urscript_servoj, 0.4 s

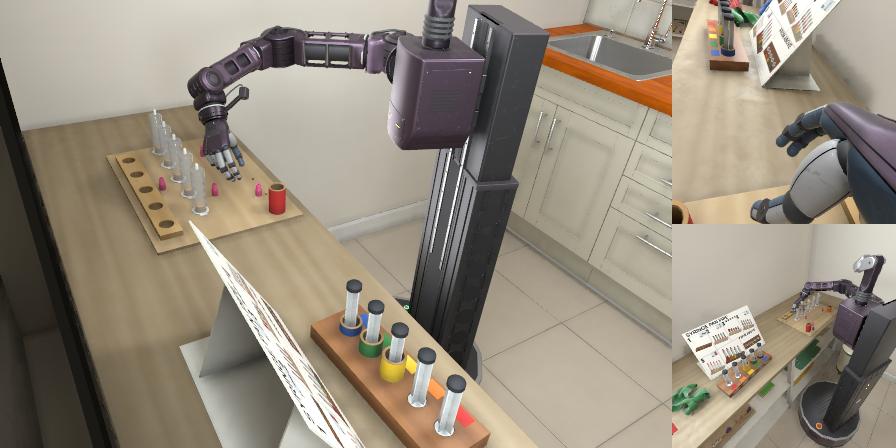R joints 88 24 -95 75 130 -61 -28, 491 38 148, -42 11 -90, 26 96 0, 52, tips 13 7 105, 20 72 106, 5 71 105, -8 34 55, -18 32 50. Torso joints 631. Base. Camera 533 1162 765, -20 -80 -56, -98 20 6
servoj([1.5408, 0.4225, -1.6616, 1.3059, 2.2673, -1.0681, -0.4883])
rq_move(91)
set_thumb([0.013, 0.007, 0.105])
set_index([0.020, 0.072, 0.106])
set_middle([0.005, 0.071, 0.105])
set_ring([-0.008, 0.034, 0.055])
set_little([-0.018, 0.032, 0.050])
set_torso([0.631])
set_base([0.000, 0.000, 0.0000])

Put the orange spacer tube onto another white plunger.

servoj([1.5400, 0.4247, -1.6606, 1.3065, 2.2684, -1.0682, -0.4899])
rq_move(89)
set_middle([0.005, 0.072, 0.105])
set_ring([-0.009, 0.034, 0.056])
set_base([0.055, -0.086, -0.2107])
